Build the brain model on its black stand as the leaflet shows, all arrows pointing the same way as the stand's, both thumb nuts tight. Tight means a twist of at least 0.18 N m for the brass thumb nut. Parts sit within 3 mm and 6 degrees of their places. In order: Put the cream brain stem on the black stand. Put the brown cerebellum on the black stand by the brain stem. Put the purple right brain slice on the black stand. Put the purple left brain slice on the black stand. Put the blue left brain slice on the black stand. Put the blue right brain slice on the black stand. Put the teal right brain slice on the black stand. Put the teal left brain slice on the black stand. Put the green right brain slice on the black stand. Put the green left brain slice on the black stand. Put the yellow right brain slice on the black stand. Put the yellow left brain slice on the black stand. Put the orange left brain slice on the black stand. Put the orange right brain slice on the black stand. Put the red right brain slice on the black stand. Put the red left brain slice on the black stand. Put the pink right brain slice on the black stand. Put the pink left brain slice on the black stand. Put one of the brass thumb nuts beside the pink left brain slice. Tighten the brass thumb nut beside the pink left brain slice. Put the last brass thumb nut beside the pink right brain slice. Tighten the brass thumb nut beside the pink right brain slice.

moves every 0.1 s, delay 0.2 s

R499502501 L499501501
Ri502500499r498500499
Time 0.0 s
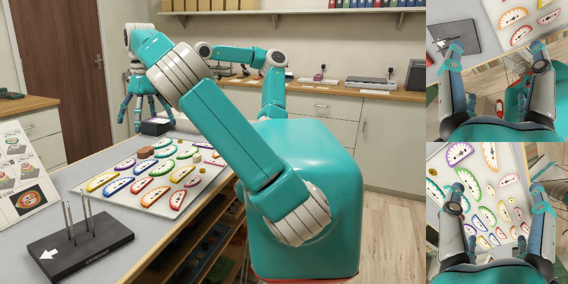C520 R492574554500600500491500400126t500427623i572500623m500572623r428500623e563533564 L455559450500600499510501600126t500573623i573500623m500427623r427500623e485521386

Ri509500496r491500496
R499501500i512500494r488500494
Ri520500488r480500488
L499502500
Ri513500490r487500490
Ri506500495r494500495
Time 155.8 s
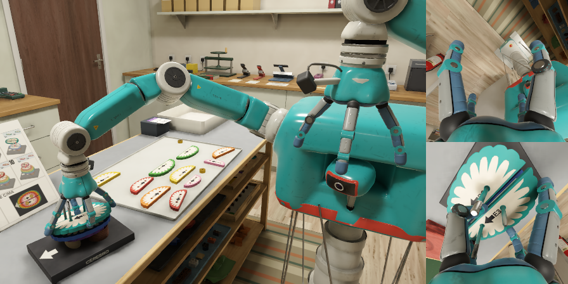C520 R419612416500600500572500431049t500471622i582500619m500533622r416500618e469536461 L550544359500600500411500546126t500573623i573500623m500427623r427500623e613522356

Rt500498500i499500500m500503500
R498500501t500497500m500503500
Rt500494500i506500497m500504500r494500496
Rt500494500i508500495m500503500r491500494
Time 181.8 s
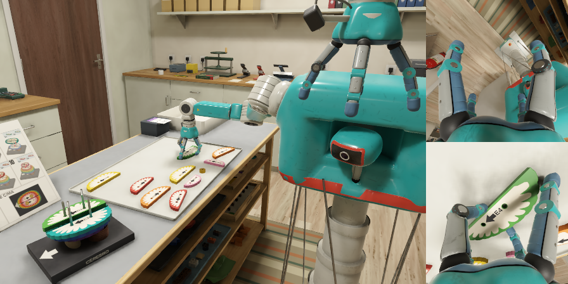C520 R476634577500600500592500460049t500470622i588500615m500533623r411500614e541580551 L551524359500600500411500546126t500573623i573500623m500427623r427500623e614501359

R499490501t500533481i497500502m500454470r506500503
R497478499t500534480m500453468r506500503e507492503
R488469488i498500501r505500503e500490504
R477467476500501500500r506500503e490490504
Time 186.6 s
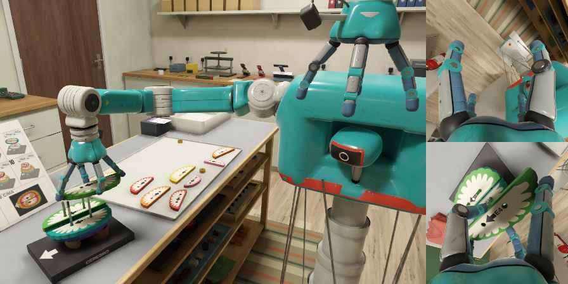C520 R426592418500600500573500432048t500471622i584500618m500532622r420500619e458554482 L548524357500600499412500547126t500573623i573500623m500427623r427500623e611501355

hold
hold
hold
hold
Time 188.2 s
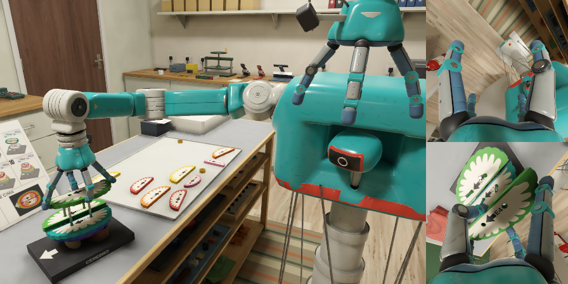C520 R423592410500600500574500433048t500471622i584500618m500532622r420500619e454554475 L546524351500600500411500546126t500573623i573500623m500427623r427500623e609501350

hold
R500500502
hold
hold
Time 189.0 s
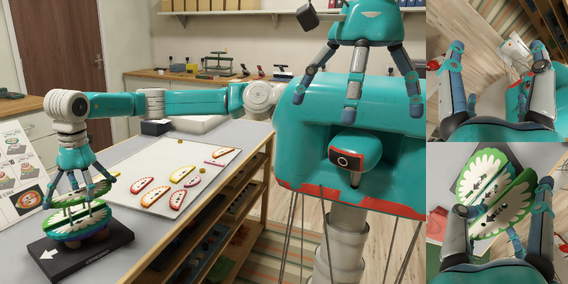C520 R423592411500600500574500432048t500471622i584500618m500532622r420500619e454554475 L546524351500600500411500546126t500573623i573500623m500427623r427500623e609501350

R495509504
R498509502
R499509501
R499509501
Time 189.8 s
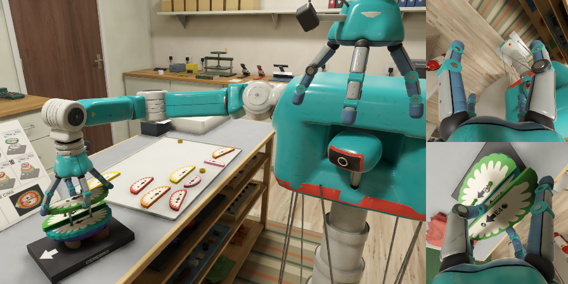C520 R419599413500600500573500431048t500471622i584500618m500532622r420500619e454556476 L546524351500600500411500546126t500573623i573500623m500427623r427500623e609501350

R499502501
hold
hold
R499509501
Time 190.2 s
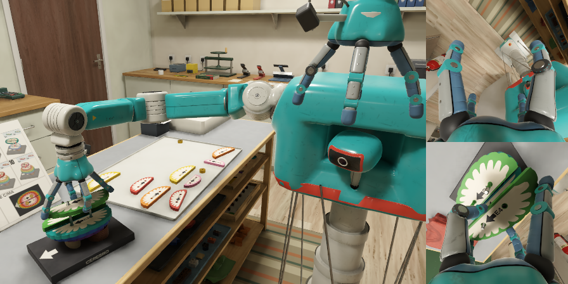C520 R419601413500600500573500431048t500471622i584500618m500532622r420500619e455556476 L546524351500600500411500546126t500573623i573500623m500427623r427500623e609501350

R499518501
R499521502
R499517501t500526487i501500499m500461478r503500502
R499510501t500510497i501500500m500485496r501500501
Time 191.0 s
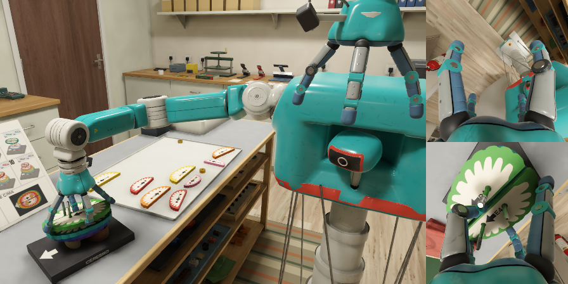C520 R419610413500600500573500431051t500470623i584500618m500534623r419500619e455560477 L546524351500600500411500546126t500573623i573500623m500427623r427500623e609501350

Rt500493500i506500496m500505500r495500497
Ri508500494m500504500r489500493
Ri509500493m500502500
Rr492500495
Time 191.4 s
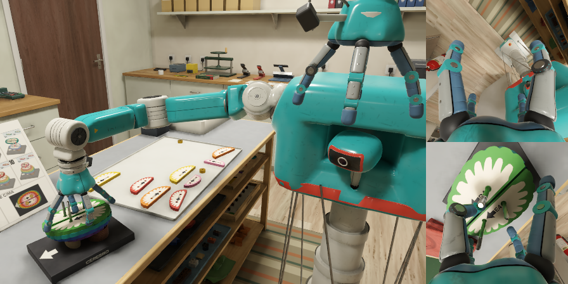C520 R419609413500600500573500431059t500465623i585500617m500537623r419500619e455560477 L546524351500600500411500546126t500573623i573500623m500427623r427500623e609501350

Ri506500495r495500497
Ri503500497r496500497
Ri503500497r496500497
Ri502500498r497500497
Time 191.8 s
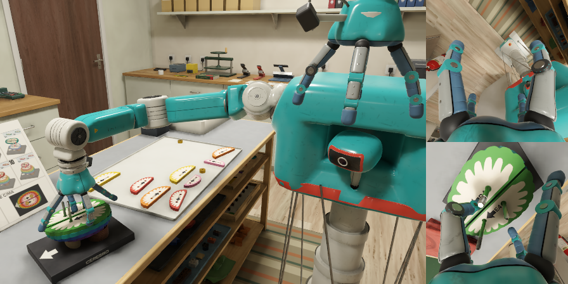C520 R419609413500600500573500431065t500461623i592500612m500539623r408500612e455560477 L546524351500600500411500546126t500573623i573500623m500427623r427500623e609501350

hold
R499499501
R499489501i501500499
R499477501
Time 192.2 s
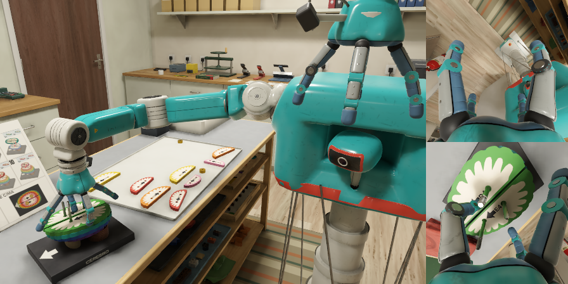C520 R419609413500600500573500431065t500461623i595500609m500539623r405500609e455560477 L546524351500600500411500546126t500573623i573500623m500427623r427500623e609501350

R500466501
R499461503500499500500
R494467518500491500500
R490478534500481499500
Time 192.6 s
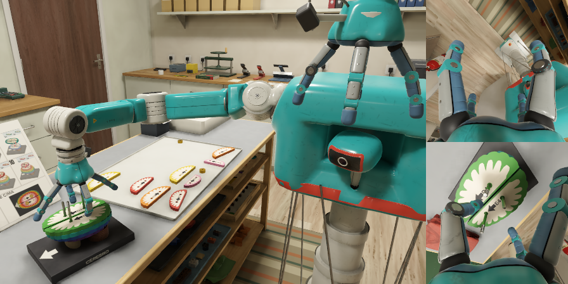C520 R419601413500600500573500431065t500461623i596500609m500539623r404500608e455556477 L546524351500600500411500546126t500573623i573500623m500427623r427500623e609501350

R488490546500469499500
R487498549500460500500e510476538
R487502546500456500500
R488504542500455500500
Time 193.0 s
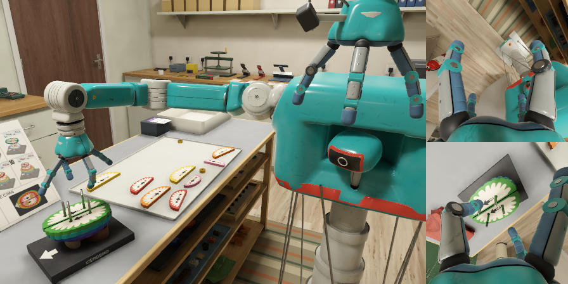C520 R416590426500600500588500453065t500461623i596500608m500539623r404500608e456547486 L546524351500600500411500546126t500573623i573500623m500427623r427500623e609501350

R488506538500456500500e511481523
R489507535500457500500e508495519
R489509534500457499500e507507519
R489510534501456500500
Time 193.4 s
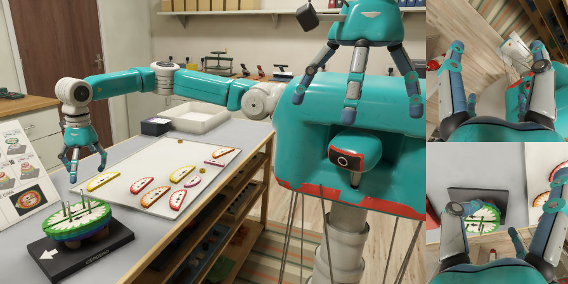C520 R412592445500600500599500517065t500461623i596500608m500539623r404500608e461538498 L546524351500600500411500546126t500573623i573500623m500427623r427500623e609501350

R489511534501455500500
R489512534501456500500
R490513533500456499500
R490514533500455499500
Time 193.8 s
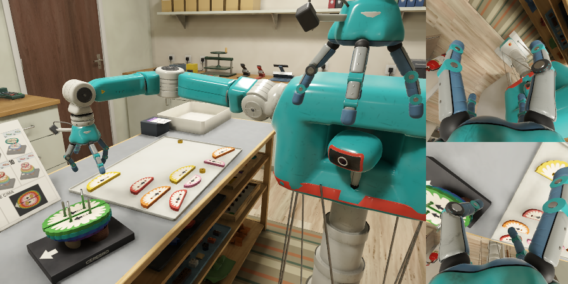C520 R409596460500600500568500573065t500461623i596500608m500539623r404500608e464543506 L546524351500600500411500546126t500573623i573500623m500427623r427500623e609501350

R489515533500455500500
R489516533500456500500
R489518534501456500500
R489519535501455500500
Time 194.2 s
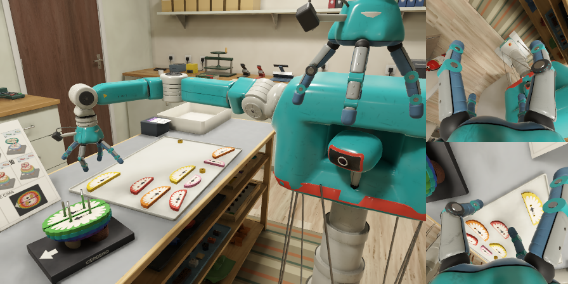C520 R406602474500600499509501600065t500461623i596500608m500539623r404500608e467548511 L546524351500600500411500546126t500573623i573500623m500427623r427500623e609501350

R488521537500455500500
R487523539500456500500
R487524540500459500500
R487522539500464500500
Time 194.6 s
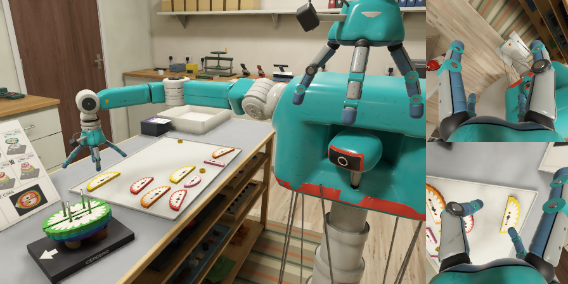C520 R403609489500600500446500584065t500461623i596500608m500539623r404500608e469552514 L546524351500600500411500546126t500573623i573500623m500427623r427500623e609501350

R489518532501474500500
R491513523501484500500
R494508512500492500500
R496504505500497500500
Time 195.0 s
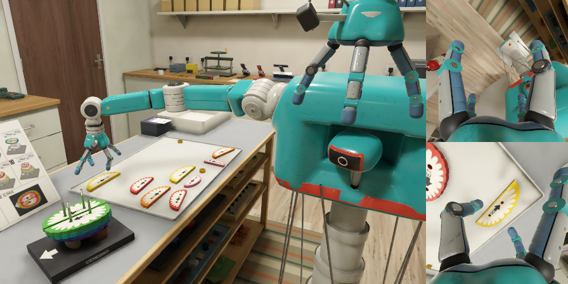C520 R399619505500600500411500546065t500461623i596500608m500539623r404500608e469557513 L546524351500600500411500546126t500573623i573500623m500427623r427500623e609501350

hold
hold
hold
hold
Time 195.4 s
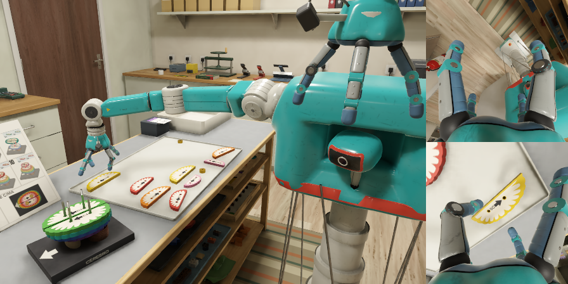C520 R399620508500600500408500539065t500461623i596500608m500539623r404500608e468558512 L546524351500600500411500546126t500573623i573500623m500427623r427500623e609501350

R496501501
R495501501
hold
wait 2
R493511502500502500500
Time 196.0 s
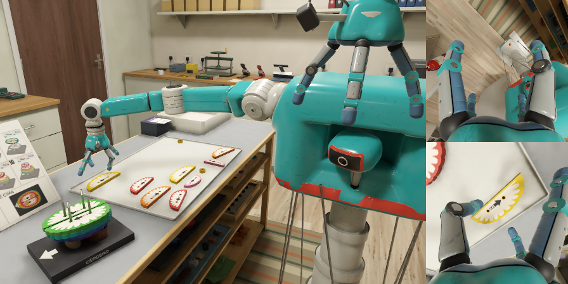C520 R398620508500600500408500539065t500461623i596500608m500539623r404500608e468558511 L546524351500600500411500546126t500573623i573500623m500427623r427500623e609501350

R491521503500503500500
R491526504500503500500
R491526504500502500500
R493523503
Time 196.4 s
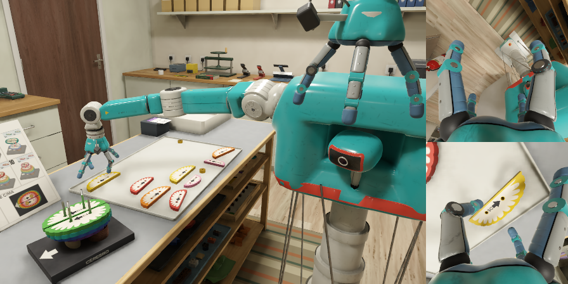C520 R397624508500600500409500541065t500461623i596500608m500539623r404500608e467561509 L546524351500600500411500546126t500573623i573500623m500427623r427500623e609501350

R495518502
R495511502
R495505502
hold
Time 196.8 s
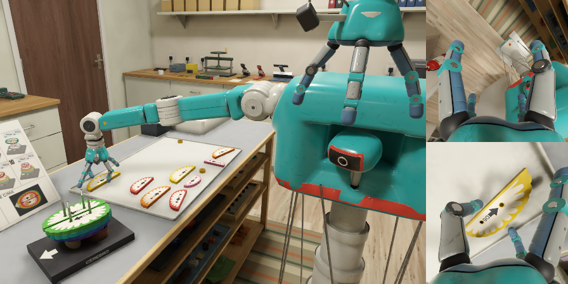C520 R396634509500600500410500543065t500461623i596500608m500539623r404500608e465566503 L546524351500600500411500546126t500573623i573500623m500427623r427500623e609501350

Rt500503500m500496500
Rt500507500m500493500
Rt500514497i498500502m500479495r501500501
Rt500527489i496500504m500462482r502500502
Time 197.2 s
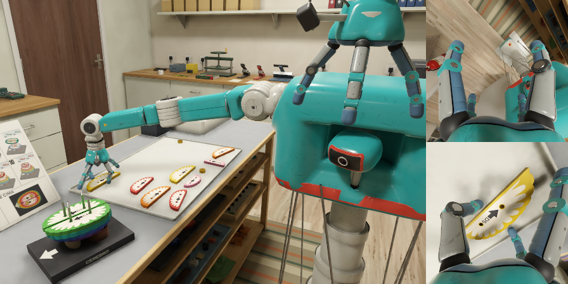C520 R396634509500600500410500543063t500462623i596500608m500538623r404500608e465567503 L546524351500600500411500546126t500573623i573500623m500427623r427500623e609501350

Rt500535481i495500504m500454468r504500504
Ri495500504m500457471r505500504
Ri495500504m500457471r505500504
Ri495500504r505500504
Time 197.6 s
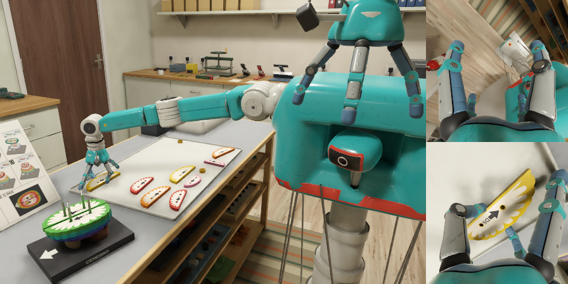C520 R396635509500600500410500543047t500469622i592500612m500529621r406500610e465567502 L546524351500600500411500546126t500573623i573500623m500427623r427500623e609501350

Ri494500504r505500504
R495499502i494500504r506500504
R495490501i495500503r506500504
R496479499i494500503r506500504
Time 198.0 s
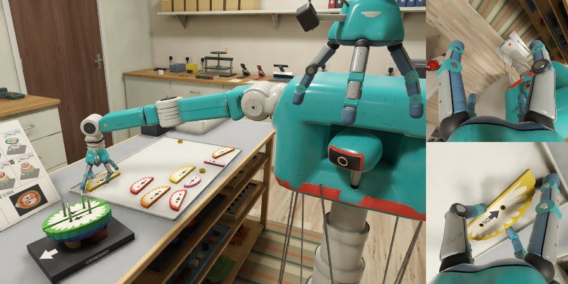C520 R396635509500600500410500543047t500470622i586500616m500530621r412500615e465567502 L546524351500600500411500546126t500573623i573500623m500427623r427500623e609501350

R497468489499501500500i495500503r506500503e508479522
R500461477499502500500e507475522
R502462462500503500500i495500502r504500502e504475515
R505468451500505499500i497500501r504500502
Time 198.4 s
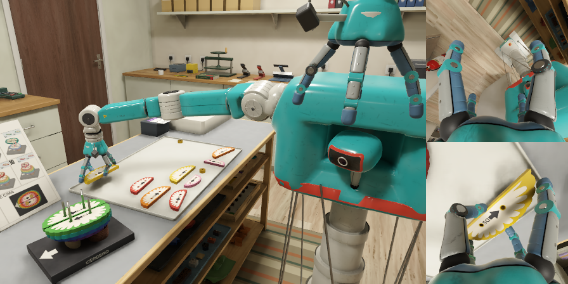C520 R396624505500600500410500544047t500470622i581500620m500529621r419500619e466562507 L546524351500600500411500546126t500573623i573500623m500427623r427500623e609501350

R506472446500506499500
R506473446500506500500i497500501r504500502
R506474446499507500500
R507475445499508500500
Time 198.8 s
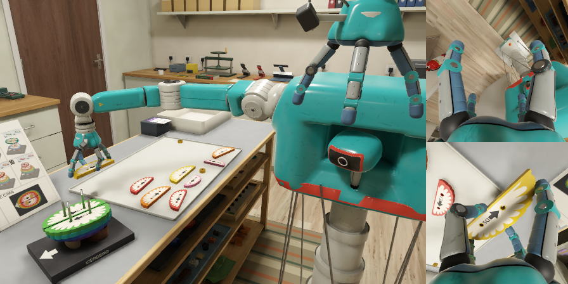C520 R399609484500600501414500550047t500470622i579500620m500529621r421500620e466554508 L546524351500600500411500546126t500573623i573500623m500427623r427500623e609501350

R506478444499508500500e490492480
R506481443499508499500
R507484443499507499500
R507486444500506500500
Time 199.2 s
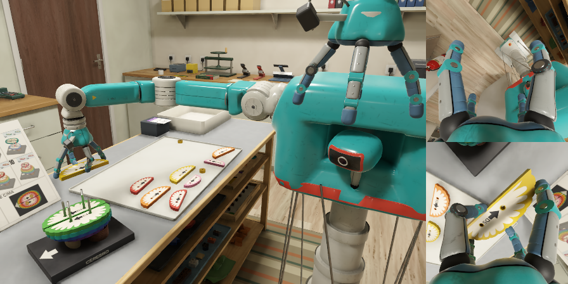C520 R402599459500600500420500560047t500470622i578500620m500529621r421500621e462549501 L546524351500600500411500546126t500573623i573500623m500427623r427500623e609501350

R507490447500505500500
R506494452499504500500
R504498464499503500500
R502499478499502500500
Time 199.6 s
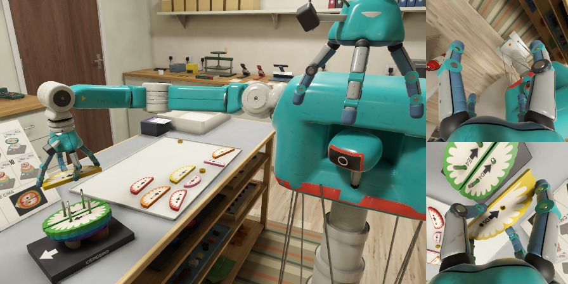C520 R404593435500600501425500566047t500469622i578500620m500529621r421500621e456551486 L546524350500600500411500546126t500573623i573500623m500427623r427500623e609501350

R500500490
hold
R499500500
hold
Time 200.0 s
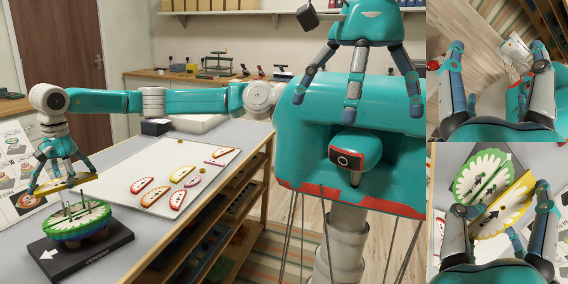C520 R405593426500600500427500568047t500469622i578500620m500529621r421500621e455553478 L546524351500600500411500546126t500573623i573500623m500427623r427500623e609501350

hold
hold
hold
hold
hold
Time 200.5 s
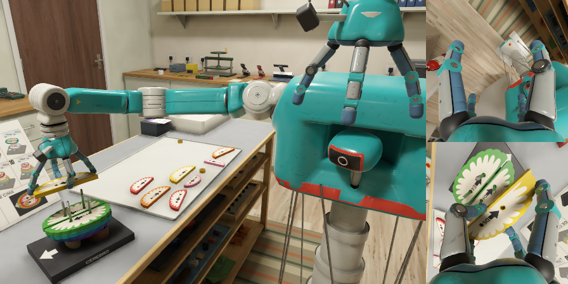C520 R405593426500600500427500568047t500470622i578500620m500529621r421500621e454553478 L546524351500600500411500546126t500573623i573500623m500427623r427500623e609501350

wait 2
R499500501
hold
R499499501
hold
R500500500
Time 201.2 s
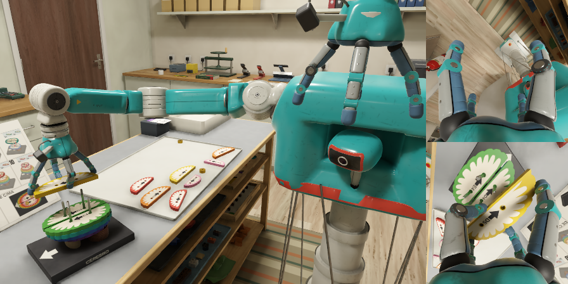C520 R405593426500600500427500568047t500470622i578500620m500529621r421500621e455553478 L546524351500600500411500546126t500573623i573500623m500427623r427500623e609501350

R505502496500499500500
R510505492
R508507493500499500500
R503509497e500500502
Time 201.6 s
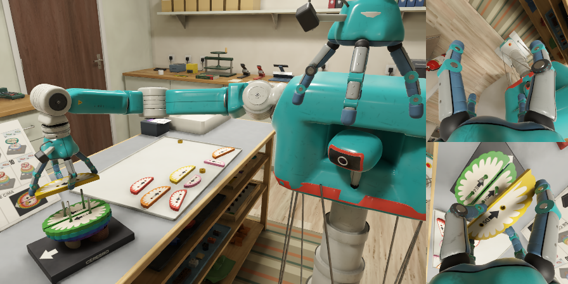C520 R407593425500600500426500567047t500470622i578500620m500529621r421500621e455554478 L546524351500600500411500546126t500573623i573500623m500427623r427500623e609501350

R500510500e500498503
R499509501
R498505501
Rt500533481m500457472
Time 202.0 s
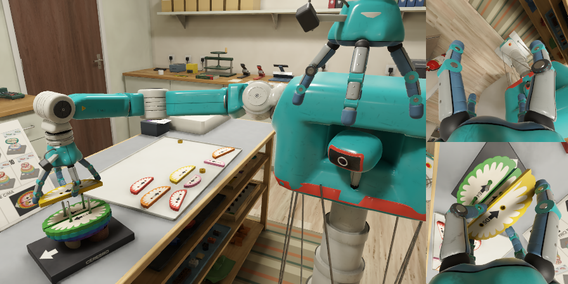C520 R409597423500600500426500567047t500470622i578500620m500529621r421500621e455555478 L546524351500600500411500546126t500573623i573500623m500427623r427500623e609501350

hold
hold
R499503501
R499506501
R499508501
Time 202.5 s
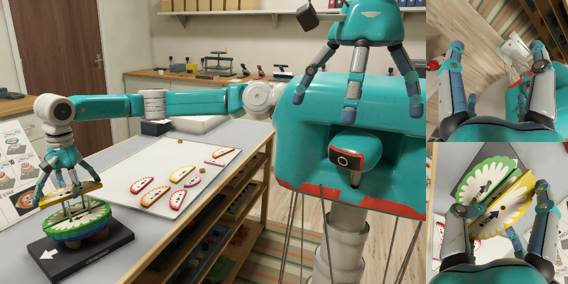C520 R409598423500600500426500567047t500470621i578500620m500530621r421500621e455555479 L546524351500600500411500546126t500573623i573500623m500427623r427500623e609501350

R499507501
R499504501
hold
hold
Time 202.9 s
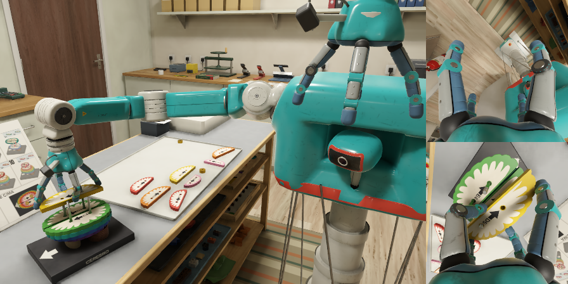C520 R409601423500600500426500567047t500470621i578500620m500530621r421500621e455556479 L546524351500600500411500546126t500573623i573500623m500427623r427500623e609501350

R499510501
R498519501
R498522501
R499518501t500526487i498500501m500465481r502500501
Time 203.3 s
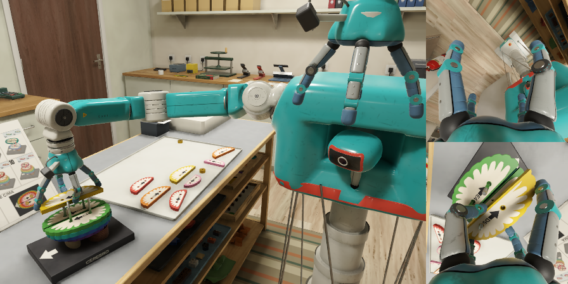C520 R409602423500600500426500567047t500470621i578500620m500530621r421500621e455557479 L546524351500600500411500546126t500573623i573500623m500427623r427500623e609501350

R499510501t500510497i499500500m500487496r501500500
Rt500499500i501500500m500501500r501500500
Rt500498500i501500500m500502500r501500500
Rt500497500i500500501m500503500
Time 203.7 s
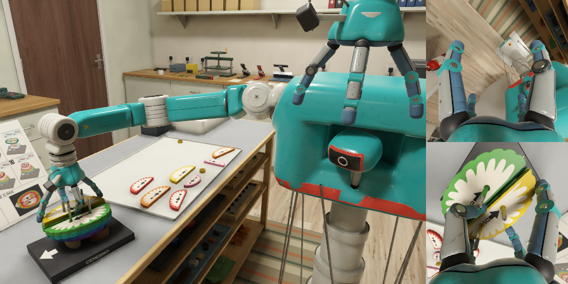C520 R409610423500600500426500567047t500469621i578500620m500530622r421500620e455560479 L546524351500600500411500546126t500573623i573500623m500427623r427500623e609501350

Rt500497500i499500500m500502500r501500501
R499500501m500502500
Rt500499500i499500500
Rt500501500r501500500
Rt500501500
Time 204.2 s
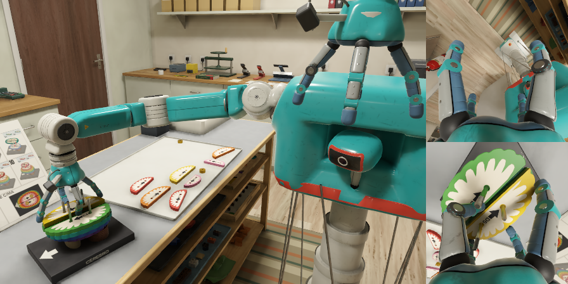C520 R409610423500600500426500567056t500465622i579500620m500534622r422500620e455560479 L546524351500600500411500546126t500573623i573500623m500427623r427500623e609501350

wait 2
R499489500r501500501
R499476500r502500501
R499464500t500499500i504500498m500501500r496500498
R500460504t500497501i510500495m500503501r490500495
R508466518t500496501i511500493m500504501r488500493
